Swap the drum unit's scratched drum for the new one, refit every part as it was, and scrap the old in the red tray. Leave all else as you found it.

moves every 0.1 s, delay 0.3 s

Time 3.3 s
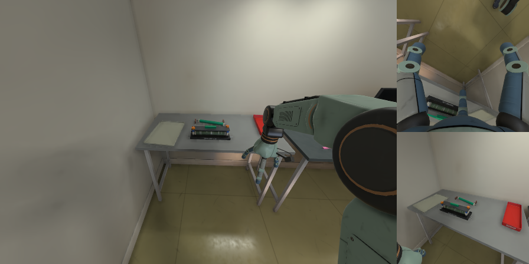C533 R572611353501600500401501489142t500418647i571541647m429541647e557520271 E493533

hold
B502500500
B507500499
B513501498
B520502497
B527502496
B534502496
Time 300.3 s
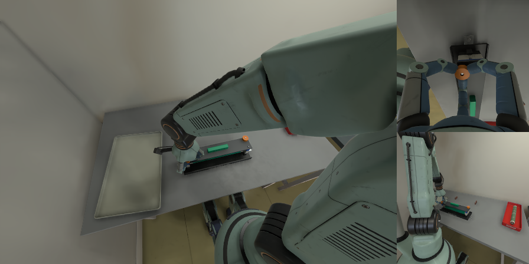C556 R491625302500600500545500589019t500481630i515508631m485509631e544504263 E486556

R499502500500555500500
R499502500500554500500
R499502500500552500500
R499502501500533499500
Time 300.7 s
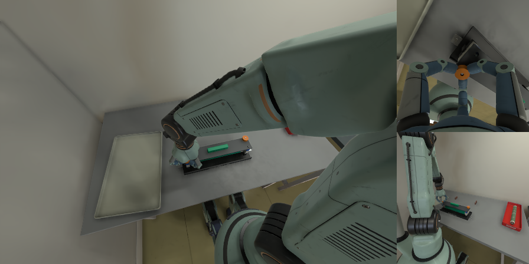C556 R492625302500600500596500528019t500481630i515508631m485508631e544504263 E486556

hold
R499502501500502500500
hold
Rt500509495i489491492m512491492
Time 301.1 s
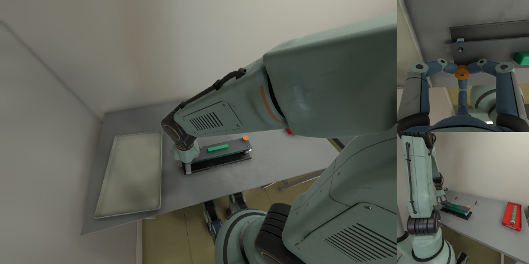C556 R492625302500600500592500461019t500481630i515508631m485508631e544504263 E486556

R499502501500499500500t500503499i496497498m504497498
Rt500499500i501500500m499500500
R499502501500498500500t500497500i502501500m498501500
R499502501500494500500t500497500i502501500m498501500
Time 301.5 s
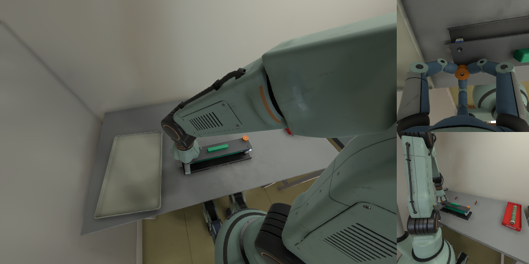C556 R492625302500600500592500460019t500481630i515508631m485508631e544504263 E486556

R499501501500475500500
R500501500500455500500i501500500
R500500500500447500500
R500500500500446500500t500501500
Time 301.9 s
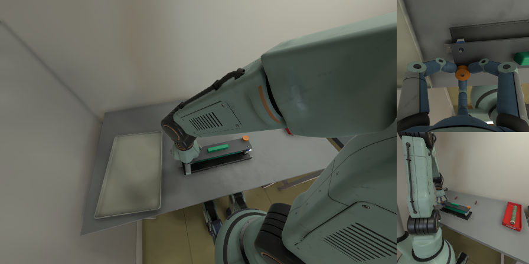C556 R491625302500600500595500469025t500478630i517510631m482510631e544504263 E486556

R500500500500445500500
R500500500500445500500
R500499500501444500500
R500499500501445500500
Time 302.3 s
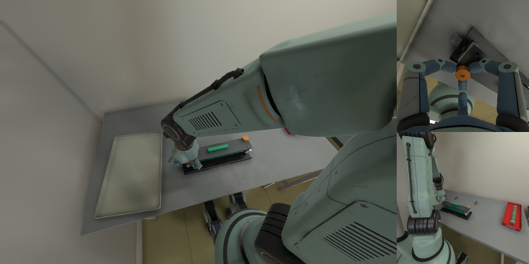C556 R491625302500600500589500545026t500478631i518510631m482510631e544504263 E486556

R500500500500445500500
R500500500500446500500
R500500500500444500500
R500500500500444500500
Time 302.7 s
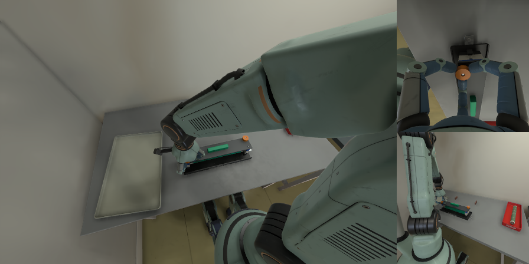C556 R491625302500600501526499597026t500479631i518511631m482510631e544504263 E486556

R500500500500445500500t500499500i501501500m499501500
R500500500500445500500
R500500500500444500500i501500500
R500500500500444500500t500499501i501500501
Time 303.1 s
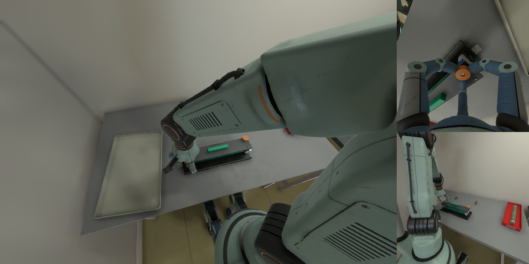C556 R491625302500600500446500584026t500479631i518511631m482510631e544504263 E486556

R500499500500445500500i501500501m499501501
R500499500501445500500t500499502i501501501
R500500500501445500500i501501501m499501501
R500500500500445500500
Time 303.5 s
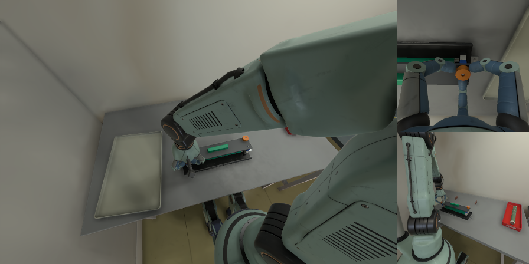C556 R491625302500600500401500516029t500477631i519511632m481511631e544504263 E486556

R500500500500445500500
R500500500500445500500m499500500
R500500500501444500500
R500500500501445500500
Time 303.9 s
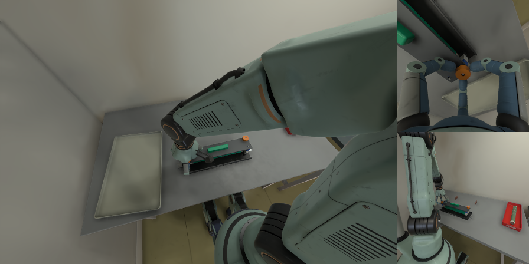C556 R491625302500600500421500438031t500476633i520512633m480512632e544504263 E486556

R500500500500445500500
R500499500500445500500
R500499500500445500500
R500500500500449500500
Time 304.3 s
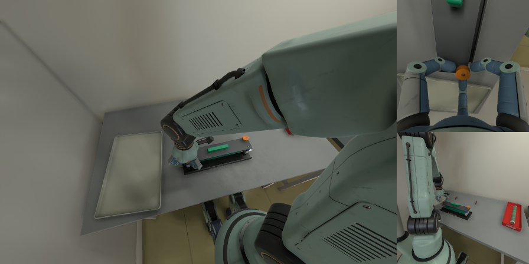C556 R491625302500600500493500400031t500476633i520512633m479512632e544504263 E486556

R500500500500468500500
R500500500500490500500
hold
hold
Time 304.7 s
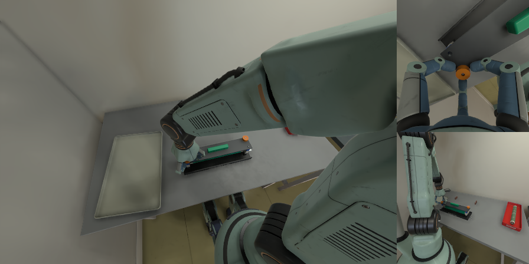C556 R491624302500600500564500424031t500476633i520512633m479512632e544504263 E486556

R500501500t500505500i496497500m504498500
hold
R501501500500502500500t500505500i496497500m504498500
R501500500500505500500t500499500i497498500m504498500
R500500499500511500500t500505496i492495494m508496495
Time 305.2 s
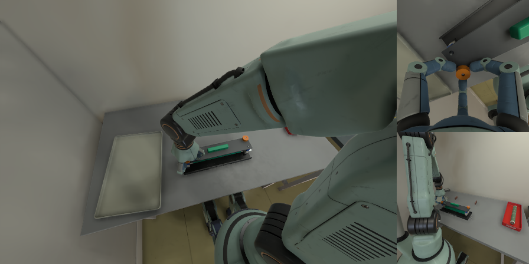C556 R491625302500600500567500426027t500479633i519511633m481511632e544504263 E486556

R500500499500519500500t500511492i485492488m515492489
R500500500500534500500t500513491i482491486m516490487
R500500500500547500500t500511493i484493489m514491489
R500499500500552500500t500510494
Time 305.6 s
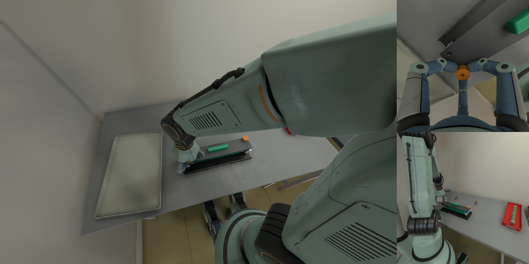C556 R492625302500600500557500418022t500481632i517508632m484509632e544504263 E486556

R500499500500554500500t500511494i484493489m515490489
R499499500500553500500t500512493i483493488m516490488
R500499500500553500500
R500499500500553500500t500511493m515490488
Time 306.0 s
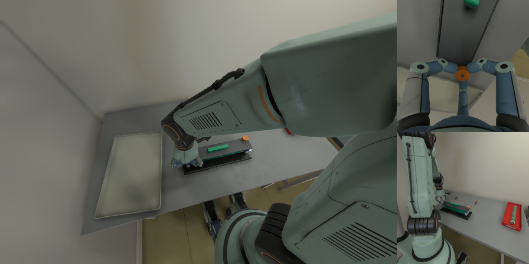C556 R492625302500600500491500400020t500482631i516507631m485509631e544504263 E486556

R500499500499554500500t500510494i484494489m514490489
R500499501499554500500i485494490m513490490
R500499501500553500500t500509494
R500499500500553500500i485494490
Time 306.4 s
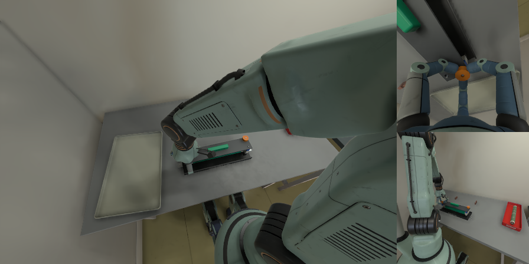C556 R492625301500600500422500438019t500482631i515507631m485509631e544504263 E486556

R500499501500554500500m512491490
R500499501499554500500
R500499501499554500500t500508495i486495491m512491491
R501500501500554500500
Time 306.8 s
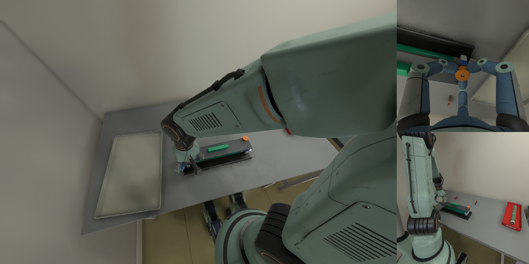C556 R491625302500600500401500513020t500482631i515508631m484509631e544504263 E486556

R501500500500553500500
R501499500500554500500
R501499500500554500500
R501500500500554500500
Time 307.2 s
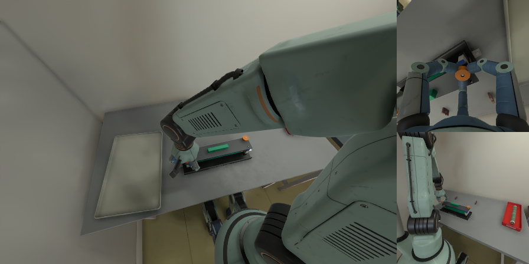C556 R491625302500600500441500581020t500482631i515508632m484509631e544504263 E486556

R501500500499554501500
R501499500499554501500
R501500500500553500500
R501500499500553499500
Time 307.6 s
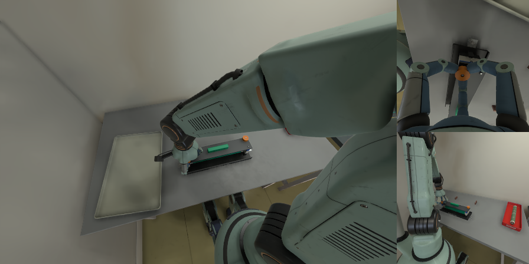C556 R491625302500600500519500598020t500482631i515508631m484509631e544504263 E486556

R501499499500553500500
R501500499500554500500
R501500499500554500500
R500500499500554500500
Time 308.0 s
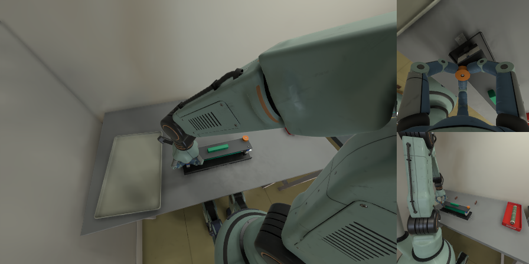C556 R491625302500600500584500555020t500482631i515508632m484509631e544504263 E486556

R500500499500549500500
R500500499500531500500
hold
hold
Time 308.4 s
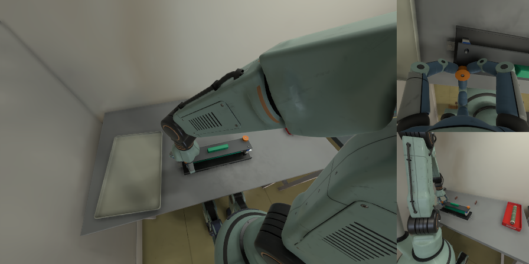C556 R491625302500600500597500478020t500482631i515508631m484509631e544504263 E486556

hold
Rt500505498i492498496m507495496
R500499499500499500500t500500499i499500500m501500500
R500499499500498500500t500498500i502501500m498501500
R500500499500493500500t500496500i503502500m497502500
R500500500500475500500
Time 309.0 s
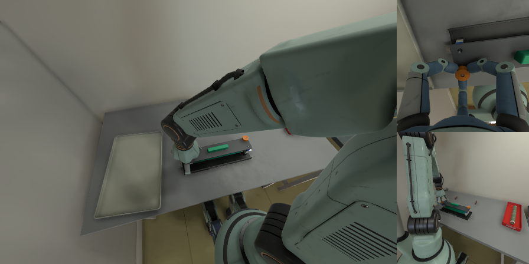C556 R492625302500600500592500460020t500482632i516508632m484509632e544504263 E486556

R500500500500456500500m498501500
R500500500500447500500i502501500
R500500500500445500500t500499500i502501500
R500500500500445500500i501501500m499501500
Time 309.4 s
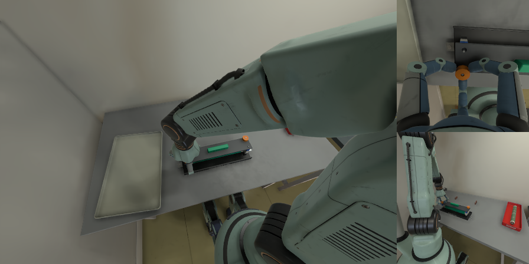C556 R492625302500600500599500485027t500478632i519510632m481511632e544504263 E486556

R500500500500445500500t500499501m499501501
R500500500500445500500
R500500500500446500500
R500500500500446501500i500501500
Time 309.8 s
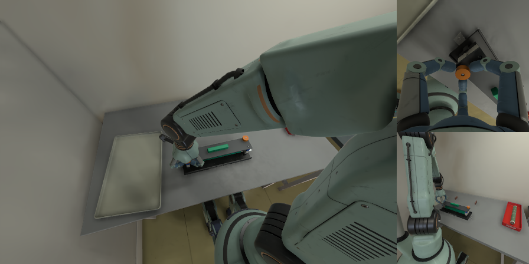C556 R492625302500600500577500564030t500477632i520511632m480511632e544504263 E486556

R500500500500444501500
R500500500501445500500
R500500500501446500500
R500500500500446500500
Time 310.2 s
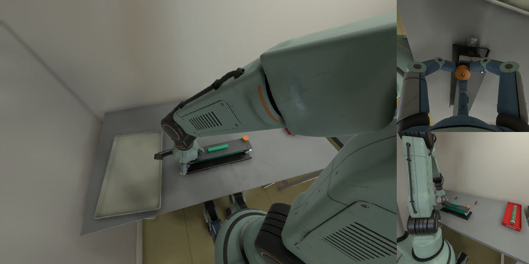C556 R492625302500600500505500600031t500476633i520511632m480512633e544504263 E486556

R500500500500445500500
R500500500500445500500
R500500500500444500500
R500500500501445500500
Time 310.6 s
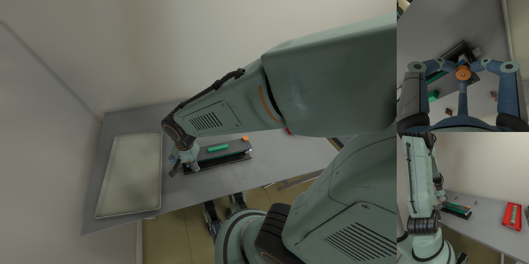C556 R492625302500600500430500571031t500476633i520512632m480512633e544504263 E486556

R500500500501445500500
R500499500500446500500
R500499500500444500500
R500500500500445500500
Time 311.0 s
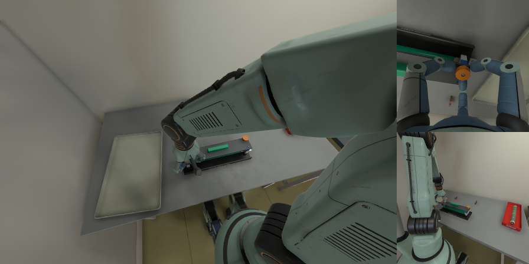C556 R492625302500600500400500495031t500476633i520512632m480512633e544504263 E486556

R500500500501446500500
R500500500501444500500
R500500500500445500500
R500500500500445500500
